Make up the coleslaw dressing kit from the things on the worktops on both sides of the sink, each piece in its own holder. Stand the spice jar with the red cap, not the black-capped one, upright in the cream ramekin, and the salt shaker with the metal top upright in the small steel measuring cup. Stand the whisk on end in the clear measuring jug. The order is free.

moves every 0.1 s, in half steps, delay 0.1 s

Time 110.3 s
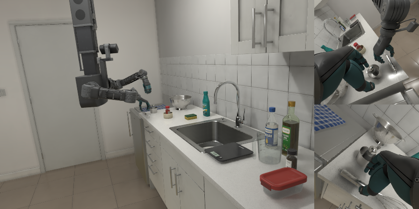C512 R459628790500600500593500538042t516518624i521574625m504575625r488575622e441575688 L466588824500600500460500592047t515484625i521422626m503422626r488422622e382571878

R500536500t499504500i500495500m500496500r500495500e488540498
R500522500t499504500i500495500m500496500r500495500e490530498
Ri500495500m500496500r500495500
Rt500504500i500495500m500496500r500495500
Rt500504500i500495500m500496500r500495500
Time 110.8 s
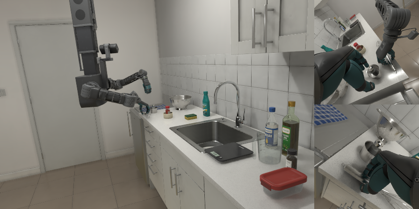C512 R459635790500600500592500539029t515524624i521567625m504569625r488567622e439582688 L466588824500600500460500592047t515484625i521422626m503422626r488422622e382570878

Rt500504500i500495500m500496500r500495500
Rt500504500i500495500m500496500r500495500
Rt500505500i500495500m500496500r500495500
Rt500499500i500500499m500496500r500495500
Ri500500499m500496500r500495500
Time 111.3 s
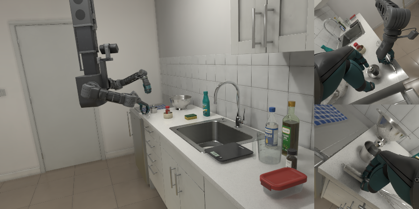C512 R459635790500600500592500539019t515528625i521561626m504563625r488560622e439582688 L467588824500600500460500592047t515484625i521422626m503422626r488422622e382570878

Rt500499499m500496500r500494500
Ri500501500m500496500r500499500
Rt500501500m500496500
Rm500495500
R500496500t500505500i500499500m500500499r500499499
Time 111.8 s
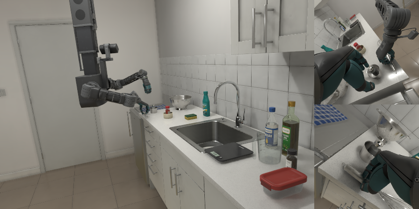C512 R459635790500600500592500539019t515526624i521561625m504558625r488555622e439582688 L467588824500600500460500592047t515484625i521422626m503422626r488422622e382570878

R500472500t501514496i499494498m500498498r500498499
R500444500500502500500t502522493i499490496m500496497r500497499
R500418498506504499500t502521493i499489496m500493497e515456492
R500400498512506500500t501520494i500488497m500492497r500497499e516450486
R501390496514508498500e517436482
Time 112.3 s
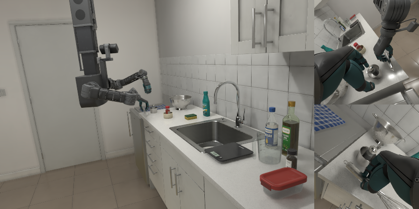C512 R459627790500600501593499538015t516529624i520561625m504558625r487555622e440576687 L467588824500600500460500592047t515484625i521422626m503422626r488422622e382571878

R503388496516510499500r501497499e517420482
R507390491521512497500m501493497e514404474
R513392482523514497500
R526402466525514498500e505426444 Le498498502
R540416450525514498500
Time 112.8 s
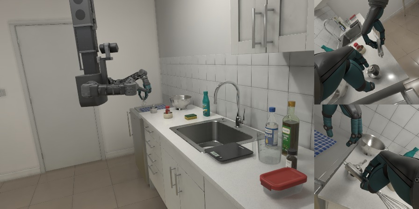C512 R460594788504598520596491527015t516529624i521560625m504557625r488554621e444556680 L467588824500600500460500592047t515484625i521422626m503422626r488422622e381570878

R555426436523514497500
R562442429520512499500
R569456424518510499500
R571466420518510499500
R572472418518510499500
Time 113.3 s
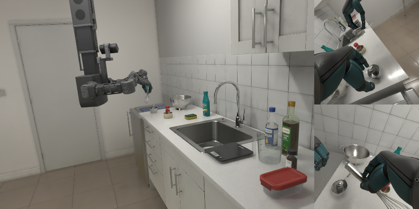C512 R475576772509592539598485513015t516529624i521560625m504557625r488554622e443550659 L467588824500600500460500592047t515484625i521422626m503422626r488422622e381570878

R572476418517510497500
R574480418517510497500
R574480416518510499500t500521493
R572480416518512499500e472526445
R572480416519512497500e473532453
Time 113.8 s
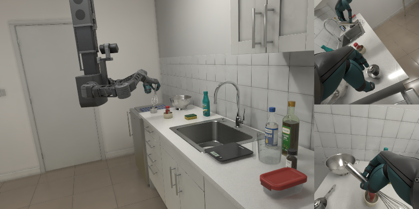C512 R495569750515584552598482501015t516529624i521560625m504557625r488554622e436554639 L467588824500600500460500592047t515484625i521422626m503422626r488422622e381570878

R574480418519510497500e476526462
R574478418519510497500
R574480418518512499500
R574480416519512497500
R574482416519510497500
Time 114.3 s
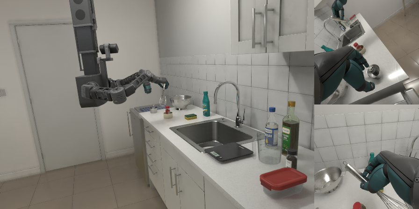C512 R514563728522573564597481488015t516529624i521560625m504557625r488554622e429560628 L467588824500600500460500592047t515484625i521422626m503422626r488422622e381570878

R572480418519510497500
R572478418518512499500
R572480418518512499500
R574480418517512497500
R574480418517510497500
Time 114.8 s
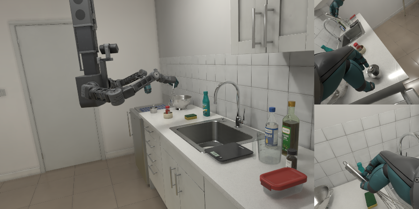C512 R532558708529562573596482476015t516529624i521560625m504557625r488554622e426562625 L467588824500600500460500592047t515484625i521422626m503422626r488422622e381570878

R571480420519510497500
R572478418519512497500
R572480418518512499500
R571480424519512497500
R559484436514510498500t499520494
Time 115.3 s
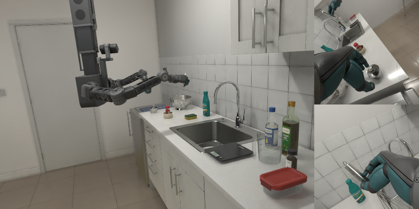C512 R554551684539547579592486463015t515529624i521560625m504557625r488554622e430561629 L466588824500600500460500592047t515484625i521422626m503422626r488422622e381570878

R542488452510506498500
R522494475506504499500
hold
hold
R500498498
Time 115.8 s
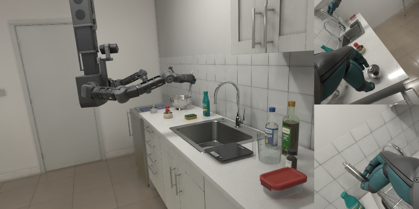C512 R564548673543539581590488458015t515528624i521559625m504557625r488554622e434560636 L467588824500600500460500592047t515484625i521422626m503422626r488422622e381570878

hold
hold
hold
B501497500
B503493501
R500500498 B506488503
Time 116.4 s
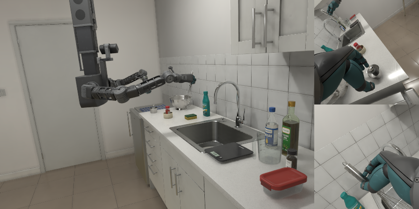C512 R564548673544539581590488457015t515528624i521559625m504557625r488554622e434560636 L467588824500600500460500592047t515484625i521422626m503422626r488422622e382570878

B507482504
B509477504
B512472505
Rt500521493i499490496r500498499 B513467506
B514462507
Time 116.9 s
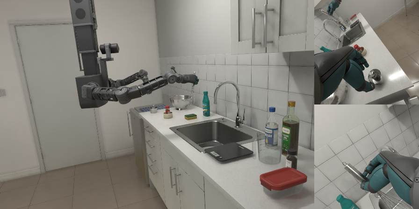C512 R568549665543539582590488459015t515528624i521559625m504557625r488554622e439560626 L469588815500600500459500591047t515484625i521422626m503422626r488422622e383570868

B516458507
B518454508
B519451509
B520447510
B520443510
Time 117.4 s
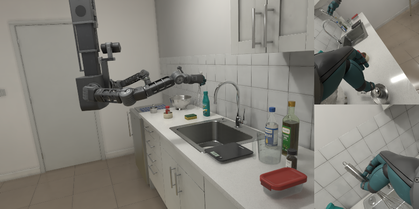C512 R578548648540539583591488461015t515529624i521559625m504557625r488554622e450560605 L475588794500600500456500590047t515484625i521422626m503422626r488422622e387570845

B521439511
B522437511
B522435512
B521432512
B521430512
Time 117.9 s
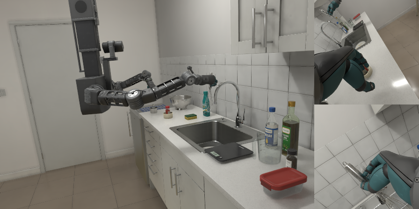C512 R590548626537539584593488465015t515529624i521559625m504557625r488554622e465560575 L481588769500600500453500588047t515484625i521422626m503422626r488422622e393570812

B522429512
B522429513
B520428513
B519428513
B519429512
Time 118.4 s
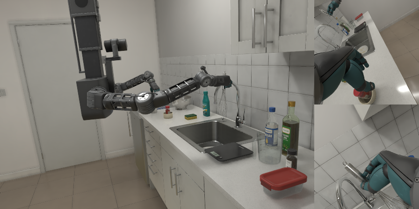C512 R606548595533539586595488470015t515529624i521559625m504557625r488554622e482560541 L490588732500600500448500586047t515484625i521422626m503422626r488422622e398570775

B518430512
B517431512
B516432512
B514434511
B513437511
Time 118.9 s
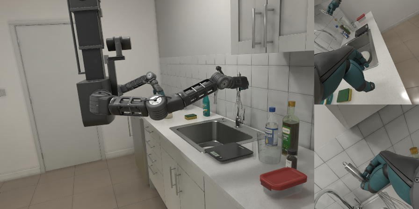C512 R620548568529539587596488474015t515529624i521559625m504557625r488554622e499560509 L498588700500600500445500583047t515484625i521422626m503422626r488422622e405570738

B513440510
B511443510
B510447509
B509451509
B507455508
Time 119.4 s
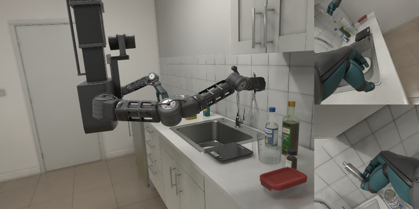C512 R631548545525539588597488478015t515529624i521559625m504557625r488554622e513560481 L504588672500600500441500581047t515484625i521422626m503422626r488422622e410570707

B507460507
B506464506
B504469505
B504475504
B504480503
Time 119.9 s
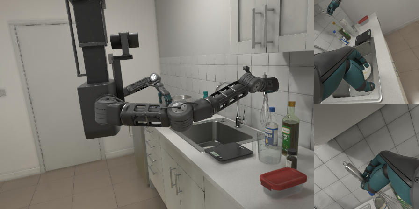C512 R639548530523539589597488480015t515529624i521559625m504557625r488554622e522560463 L508588654500600500439500580047t515484625i521422626m503422626r488422622e413570686

B502485503
B501491502
hold
hold
hold
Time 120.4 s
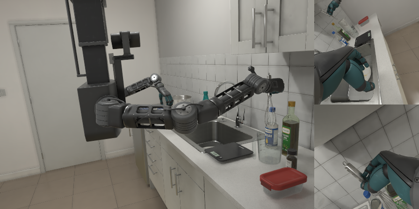C512 R641548525522539589597488481015t515529624i521559625m504557625r488554622e525560458 L510588648500600500439500579047t515484625i521422626m503422626r488422622e414570680

hold
hold
hold
hold
hold
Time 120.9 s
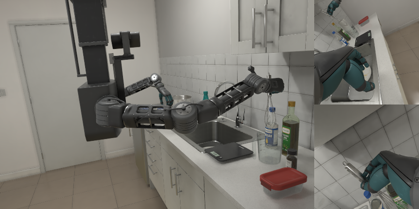C512 R641548526522539589597488481015t515529624i521559625m504557625r488554622e525560458 L510588648500600500439500579047t515484625i521422626m503422626r488422622e414570680

R499520508496498497500t501521493i500491496
R496544514490498496500
R494570515488498496500
R495586507490498496500
R496594499
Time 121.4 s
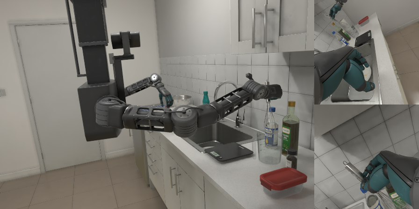C512 R640557528522544587597485483015t515529624i521560624m504557625r488554622e524563457 L510588648500600500439500579047t515484625i521422626m503422626r488422622e414570680

R495594491
R496594487
R496590485
R498576488
R497556491
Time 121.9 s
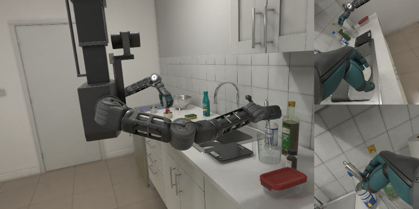C512 R639585526522545586597484484015t515529624i521560624m504557625r488554622e521575455 L510588648500600500439500579047t515484625i521422626m503422626r488422622e414570680

R499538494
R501526496
R500512498
hold
hold
